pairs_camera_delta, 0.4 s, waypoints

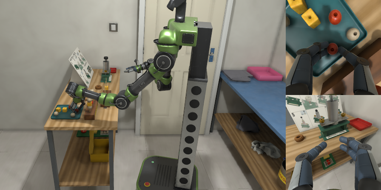R -149 -228 2324, -90 14 42, 34 -39 86, 32, tips 0 -26 146, 12 24 147, -12 24 147. L -476 105 1802, -30 74 60, 67 -29 68, 23, tips 0 20 145, 12 -20 146, -12 -20 147. Base. Camera 904, 4 -91 -42

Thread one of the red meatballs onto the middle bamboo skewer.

R: position x=+0 y=+0 z=+0 thumb thumb_x=+0 thumb_y=+0 thumb_z=+0 index index_x=+0 index_y=+0 index_z=+0 middle middle_x=+0 middle_y=+0 middle_z=+0 | L: position x=+10 y=-60 z=-15 rotation rx=+0.1 ry=-2.2 rz=-1.0 grip=-15 thumb thumb_x=+0 thumb_y=-3 thumb_z=-1 index index_x=+0 index_y=+2 index_z=+0 middle middle_x=+0 middle_y=+2 middle_z=-1 | base forward=+0 left=+0 turn_left=+0.0
